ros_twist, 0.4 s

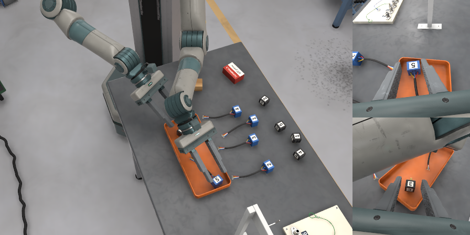R 558 405 78, 20 77 -61, 97 -25 0, 46. L 686 605 52, 39 69 -62, 87 -49 0, 46. Camera 1205 690 1181, -50 -22 -84, -40 92 0

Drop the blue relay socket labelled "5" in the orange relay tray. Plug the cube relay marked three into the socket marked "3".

right_twist: {linear: {x: 0.000, y: 0.000, z: 0.000}, angular: {x: 0.00, y: 0.00, z: 0.00}}
right_gripper: {position: 0.046}
left_twist: {linear: {x: -0.082, y: 0.082, z: 0.032}, angular: {x: 0.00, y: 0.00, z: 0.62}}
left_gripper: {position: 0.046}
